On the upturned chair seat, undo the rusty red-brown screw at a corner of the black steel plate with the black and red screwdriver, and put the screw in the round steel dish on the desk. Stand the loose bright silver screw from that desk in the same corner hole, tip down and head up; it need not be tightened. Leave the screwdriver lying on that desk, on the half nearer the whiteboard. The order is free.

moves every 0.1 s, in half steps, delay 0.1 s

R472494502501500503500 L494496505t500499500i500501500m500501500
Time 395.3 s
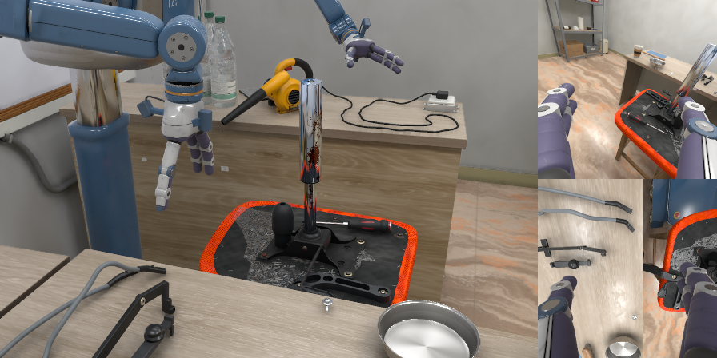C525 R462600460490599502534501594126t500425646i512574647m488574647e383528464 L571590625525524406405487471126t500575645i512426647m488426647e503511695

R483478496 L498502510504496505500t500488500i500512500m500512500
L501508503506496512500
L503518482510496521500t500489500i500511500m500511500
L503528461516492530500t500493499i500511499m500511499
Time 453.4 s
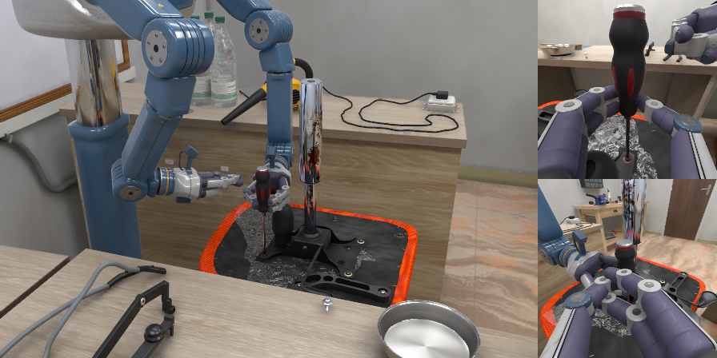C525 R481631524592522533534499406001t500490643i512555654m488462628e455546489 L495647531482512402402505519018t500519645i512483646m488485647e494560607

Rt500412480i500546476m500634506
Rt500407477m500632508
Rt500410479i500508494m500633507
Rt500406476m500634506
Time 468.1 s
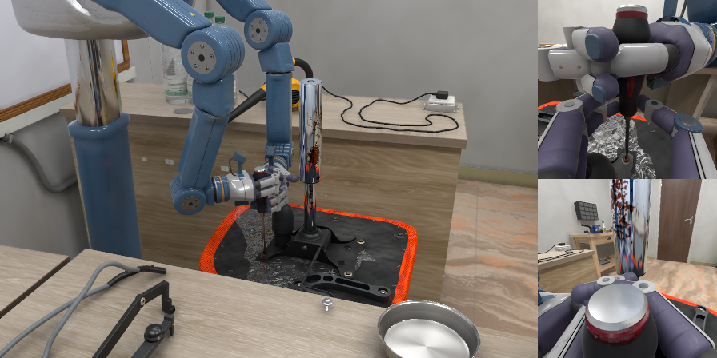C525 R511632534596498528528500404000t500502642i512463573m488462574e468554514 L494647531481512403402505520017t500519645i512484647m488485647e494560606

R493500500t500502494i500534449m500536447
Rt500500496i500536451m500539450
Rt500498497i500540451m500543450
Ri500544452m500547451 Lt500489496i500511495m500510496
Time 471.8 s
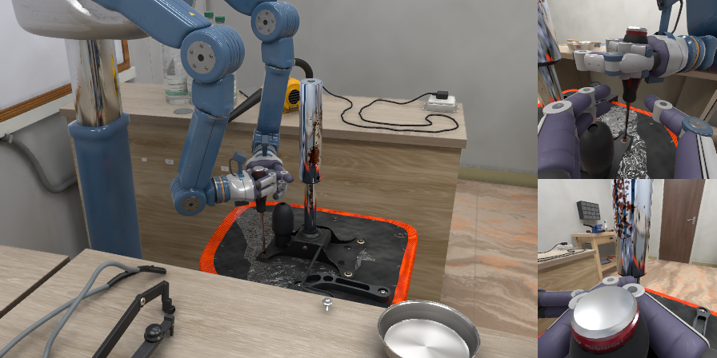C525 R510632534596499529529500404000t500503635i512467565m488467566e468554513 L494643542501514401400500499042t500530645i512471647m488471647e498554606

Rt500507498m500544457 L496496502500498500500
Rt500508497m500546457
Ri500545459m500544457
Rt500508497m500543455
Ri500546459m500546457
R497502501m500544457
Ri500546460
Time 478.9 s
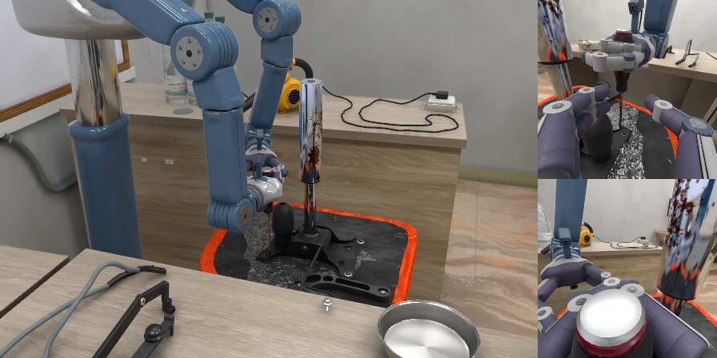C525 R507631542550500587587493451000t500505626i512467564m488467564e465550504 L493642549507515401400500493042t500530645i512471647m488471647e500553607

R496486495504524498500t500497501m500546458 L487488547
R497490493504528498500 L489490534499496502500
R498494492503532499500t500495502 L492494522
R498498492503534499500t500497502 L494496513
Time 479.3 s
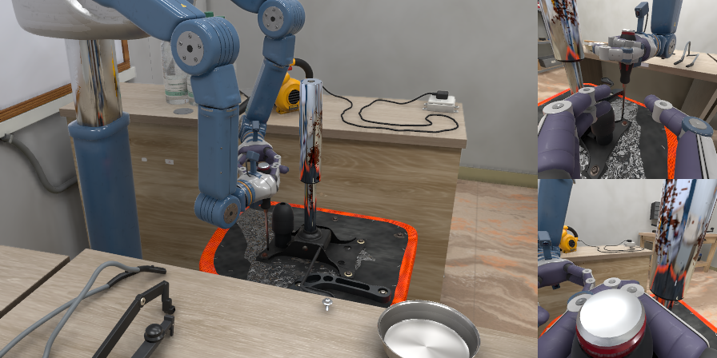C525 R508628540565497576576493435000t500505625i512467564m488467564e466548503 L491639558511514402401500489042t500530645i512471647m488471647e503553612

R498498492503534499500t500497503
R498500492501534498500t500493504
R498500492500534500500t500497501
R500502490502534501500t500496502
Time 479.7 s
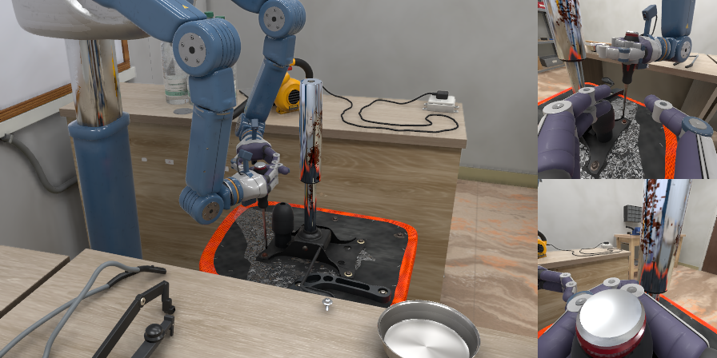C525 R509628537582496558557494418000t500504627i512467564m488466564e466550506 L491639559510514402401500489042t500530645i512471647m488471647e503553612

R502502490502534501500t500496501i500546459m500546458
R502502487502534501500t500498501
R503502485502534501500
R502504487502532501500
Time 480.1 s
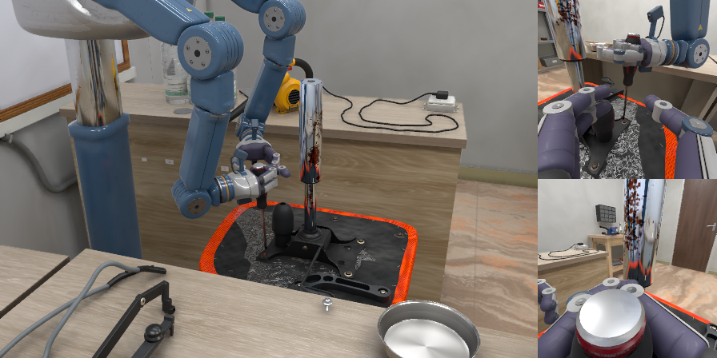C525 R510629534593496536536496407000t500504627i512467564m488467564e468552511 L491639559510514402401500489042t500530645i512471647m488471647e503553612

R501504488502528501500
R500502490502522501500t500497503
R500500493500516500500t500497502
R498498496500510500500t500498501
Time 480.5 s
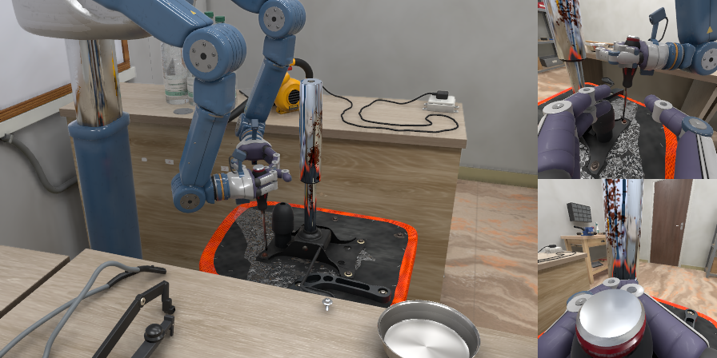C525 R511630531598496519519497402000t500504628i512467564m488467564e469554515 L491639559510514402401500489042t500530645i512471647m488471647e503553612

Rt500498500i500546458
Rt500498500
R499498502
hold
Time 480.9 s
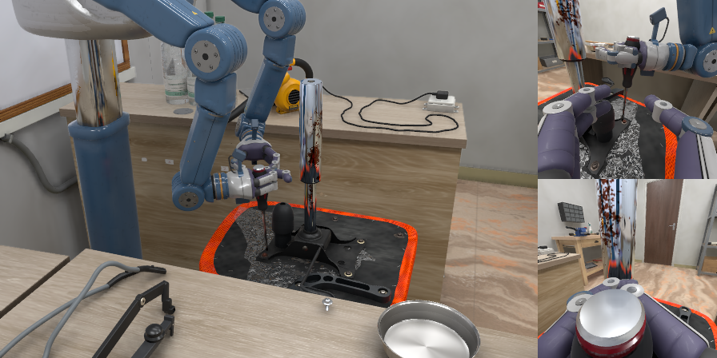C525 R511630530599496515515497401000t500504627i512467564m488467564e469554516 L491639559510514402401500489042t500530645i512471647m488471647e503553612

hold
R496498502t500497502
Rt500498501
Rt500498503
Rt500497501
Rt500498500
Rt500498500
Rt500498500
R492498497
R489498495
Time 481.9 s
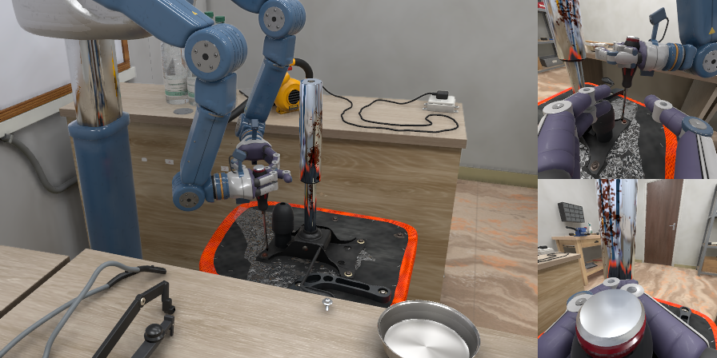C525 R512630530599496516515497401000t500504626i512467564m488467564e469554516 L491639559510514402401500489042t500530645i512471647m488471647e503553612

R489500495 L494498501
R491500496t500495503
R494500498t500497502
Rt500493504
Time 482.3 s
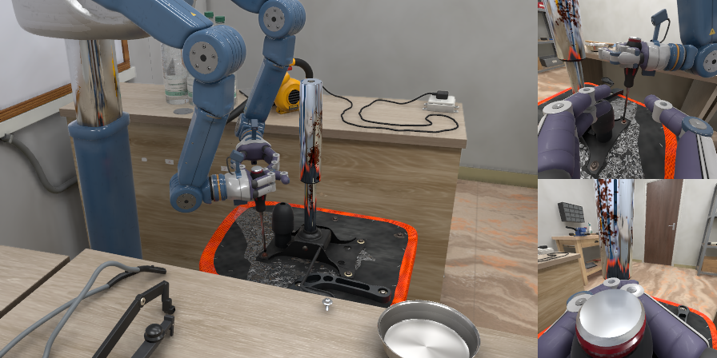C525 R510630529599496516515497401000t500504627i512467564m488466564e468555515 L491639559510514402401500489042t500530645i512471647m488471647e503553612

Rt500494503
Rt500498502
hold
R496500502
R496504502
R497506501
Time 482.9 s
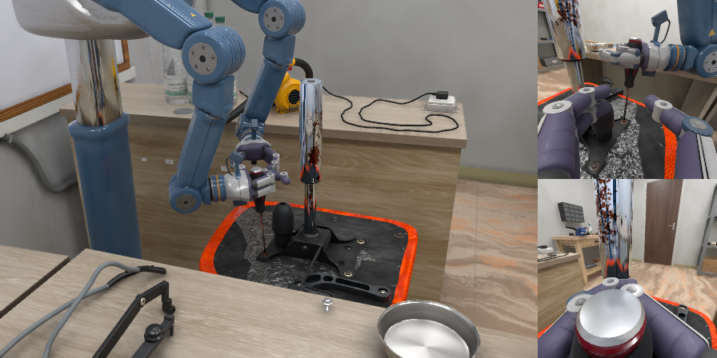C525 R510631529599496515515497401000t500503629i512467564m488466564e468555515 L491639559510514402401500489042t500530645i512471647m488471647e503553612

R497504501
R497504501
R496506502
R497496501 L499498502
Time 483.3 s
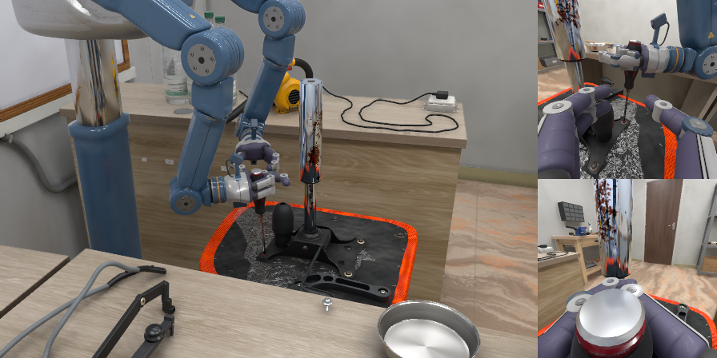C525 R510632529599496516515497401000t500503629i512467564m488466564e468555515 L491639560510514402401500489042t500530645i512471647m488471647e503553612

hold
hold
hold
hold
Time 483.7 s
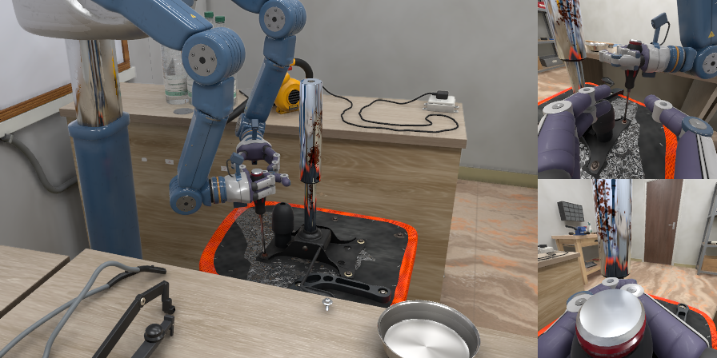C525 R510632529599496515515497401000t500503629i512467564m488466564e468555515 L491639560510514402401500489042t500530645i512471647m488471647e503553612

hold
hold
R499500504497500501500
R502502508t500499501
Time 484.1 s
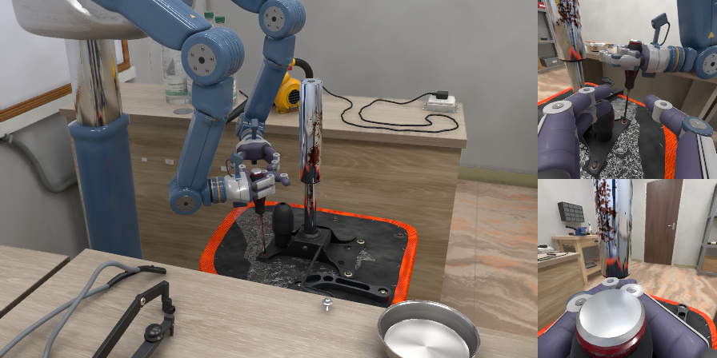C525 R510632529599496515515497401000t500503629i512467564m488466564e468555515 L491639560510514402401500489042t500530645i512471647m488471647e503553612

R502502511496502502500
R502504511494502501500
Rt500500501
hold
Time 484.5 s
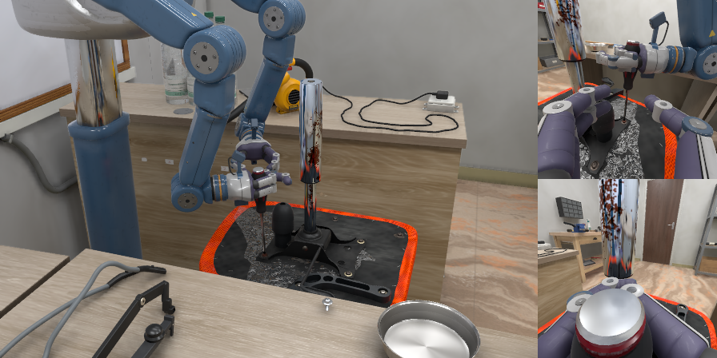C525 R511632531599498515514494401000t500503629i512467564m488467564e469555517 L491639560510514402401500489042t500530645i512471647m488471647e503553612

hold
R498504506499492497500
R498506510499482497500t500499500
R496508512499478497500
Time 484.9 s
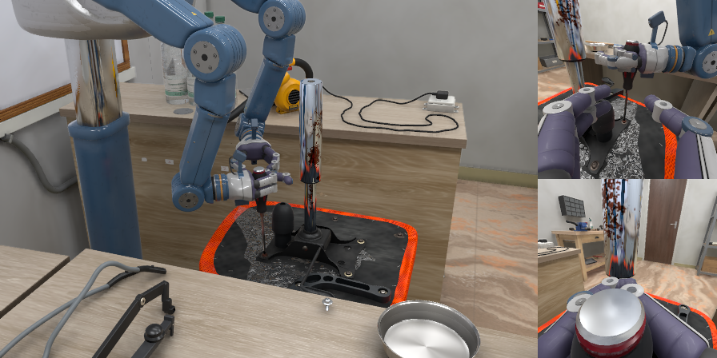C525 R511632532598499520520494402000t500502630i512467564m488467564e469554515 L491639560510514401401500489042t500530645i512471647m488471647e503553612

R495510511499478497500 L498498499
R494510513501476496500
R494508513501476496500t500499499
R495508507501484496500
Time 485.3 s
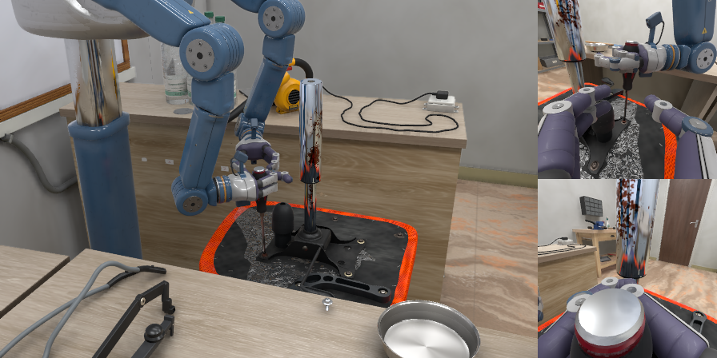C525 R511632534594500534534493406000t500502630i512467564m488466564e468553511 L491639560510514402401500489042t500530645i512471647m488471647e503553612

Rt500499500
Rt500500501
R493508503t500500502
R493508503502494494500t500501503
R493510507503486492500
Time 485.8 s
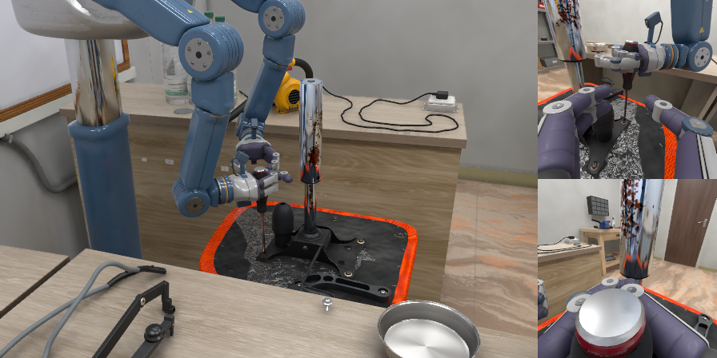C525 R511632535593500536536493407000t500502630i512467564m488467564e468553511 L491639560510514401401500489042t500530645i512471647m488471647e503553612

R490512510503476492500t500502502
R489516512503472492500t500503501
R489518509504470491500
R488518511503470492500t500505500
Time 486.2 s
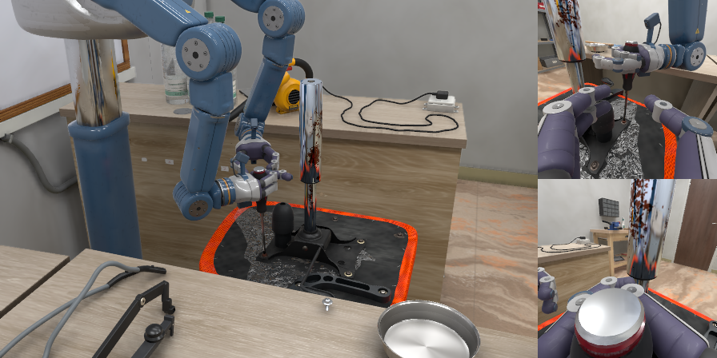C525 R510632537588499548548493412000t500500634i512467564m488467564e466553508 L491639560510514401401500489042t500530645i512471647m488471647e503553612

R489518509503474492500
R487518508505480493500t500507499
R484518506t500508498
Rm500545458
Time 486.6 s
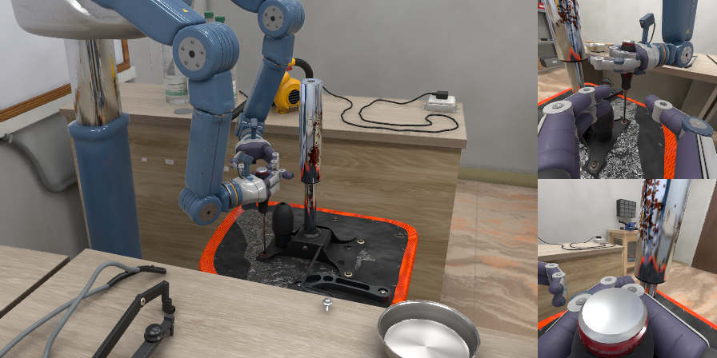C525 R511632538582500558558492419000t500500637i512467564m488467564e466552507 L491639560510514401401500489042t500530645i512471647m488471647e503553612

Rt500509497
hold
R479518510t500510497m500547458
R475518512m500545458
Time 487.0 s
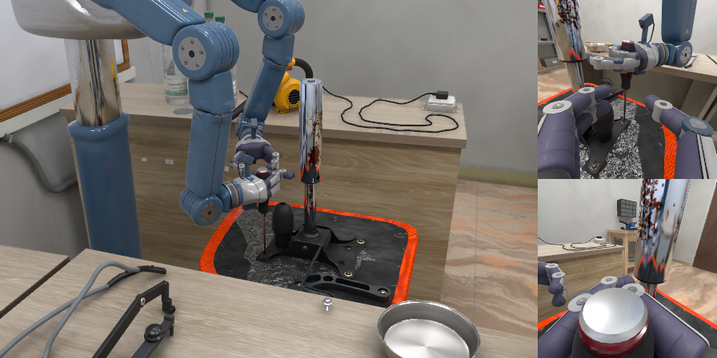C525 R510632538582500558557492418000t500500637i512467564m488467564e466552507 L491639560510514401401500489042t500530645i512471647m488471647e503553612

R475518512505490493500m500547458
R476518510t500510496m500545458
Rm500547458
Rm500545458
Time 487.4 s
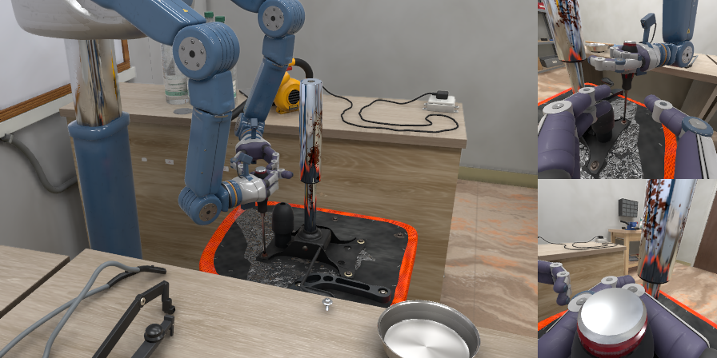C525 R509632539581500558558492419000t500500638i512467564m488467564e466552507 L491639560510514401401500489042t500530645i512471647m488471647e503553612

Rt500510496m500543455
Rm500546457
R482518505506490495500t500511496m500544458
R480520508508484496500i500545458m500546458
R475520512508476496500m500544458
R473520515508472496500m500544457
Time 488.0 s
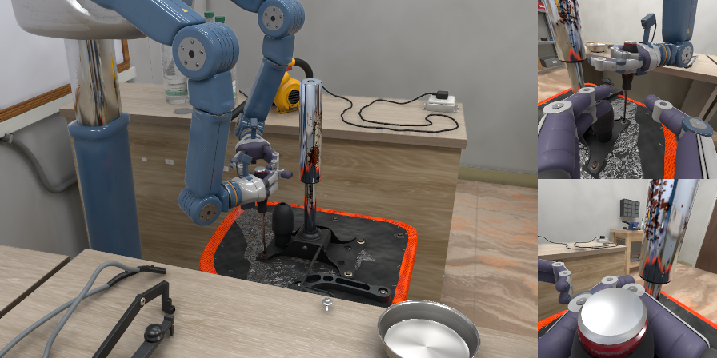C525 R509632539579500561561491421000t500501638i512467564m488467563e466552506 L491639560510514401401500489042t500530645i512471647m488471647e503553612

R471520514508474496500t500511495m500547458
R472522512508480496500
Rm500545459
Rt500510495m500545457
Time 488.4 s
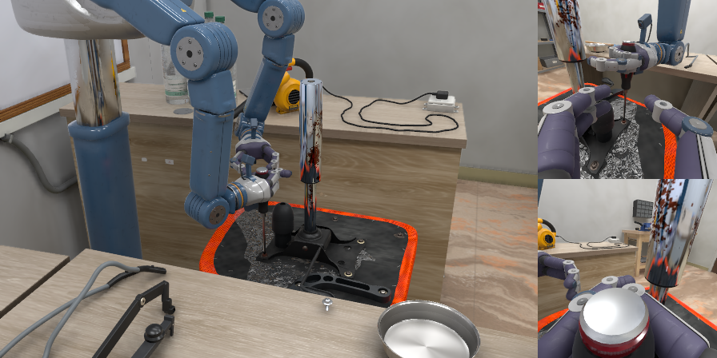C525 R509632540572499569569490428000t500501638i512468564m488467563e465552506 L491639560510514401401500489042t500530645i512471647m488471647e503553612

Rm500548459
Rt500510495m500546460
R463522515508488498500m500546459
R457522519m500549460
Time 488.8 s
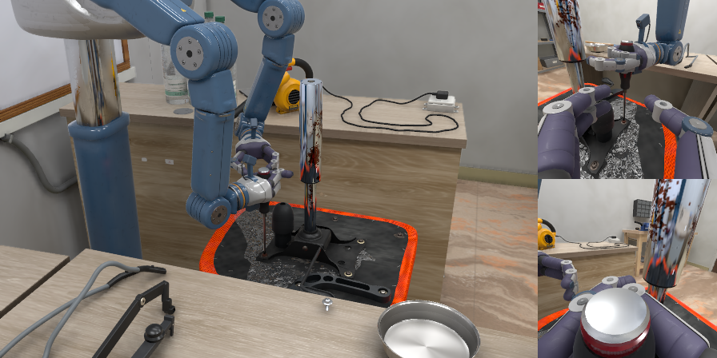C525 R509632540573500569568492428000t500501637i512468564m488467563e465551505 L491639560510514401401500489042t500530645i512471647m488471647e503553612

R456522518509488497500m500548459
R460520516509488497500m500547460
Rm500546458
Rm500549460
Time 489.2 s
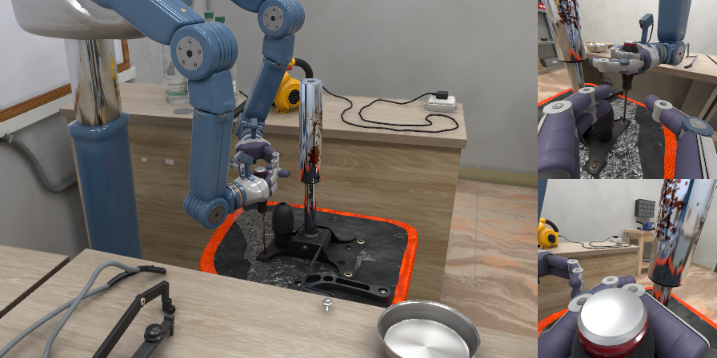C525 R507632541572500570569491428000t500502637i512468564m488468563e465551505 L491639560510514401401500489042t500530645i512471647m488471647e503553612

R472522509510490500500m500547460
Rm500546459
Rm500548459
hold
Rm500546459
R470522511m500545457
R470524511513492502500m500548459
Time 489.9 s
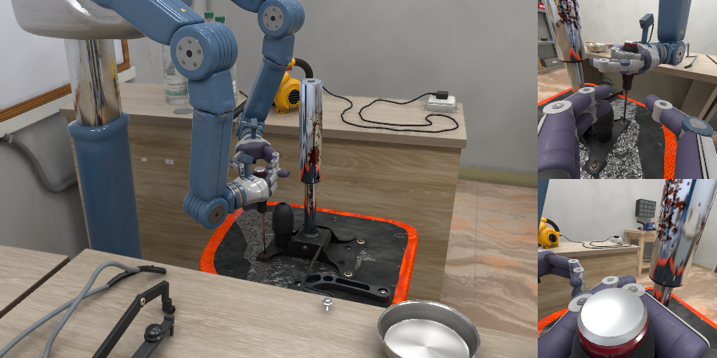C525 R507632541572500570570491429000t500502637i512468564m488468563e465551505 L491639560510514401401500489042t500530645i512471647m488471647e503553612

Rm500546459
Rm500545458
Rm500547459
Rm500547458
Rm500545458
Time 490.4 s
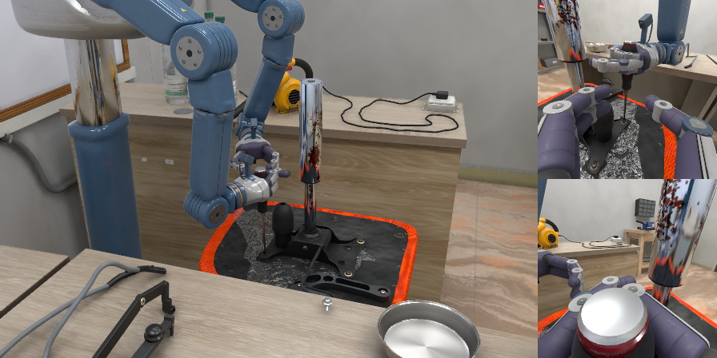C525 R508632541572500570569491428000t500502637i512468564m488468563e465551505 L491639560510514401401500489042t500530645i512471647m488471647e503553612

Rm500544456
R463524515514486500500m500547458
R456524518514480500500m500545458
R452526520513476502500
R448526522513474502500m500547458
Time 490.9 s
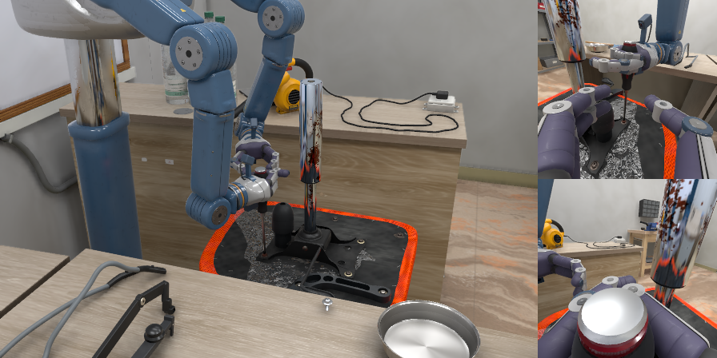C525 R507632542568500573573491432000t500502637i512468564m488468563e465552505 L491639560510514401401500489042t500530645i512471647m488471647e503553612

R449526521515478503500m500546457
R450526519515484503500m500545458
Rm500543456
R456526518m500546458
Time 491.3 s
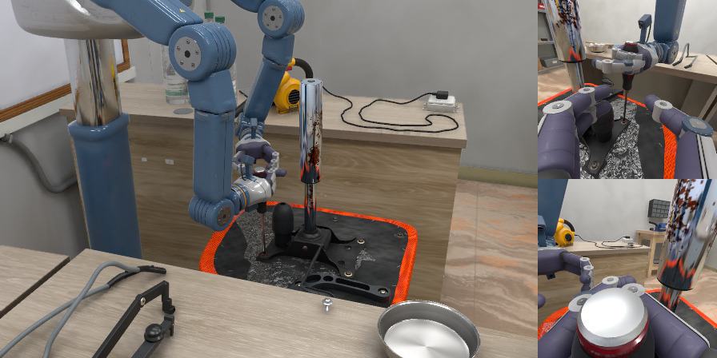C525 R506632542563500577577490437000t500502637i512468564m488468563e465552505 L491639560510514401401500489042t500530645i512471647m488471647e503553612

Rm500545458
R452526520515484506500m500544457
R447526524517478507500m500546458
R443526526517474507500m500546457
R439526528519472508500m500544458
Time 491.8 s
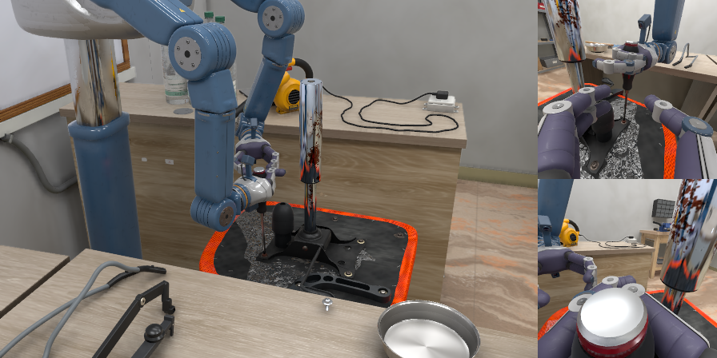C525 R505632543558500581581490442000t500502637i512468564m488468563e465552504 L491639560510514401401500489042t500530645i512471647m488471647e503553612

R440526527519476508500m500543456
Rm500546458
Rm500545458
Rm500544457
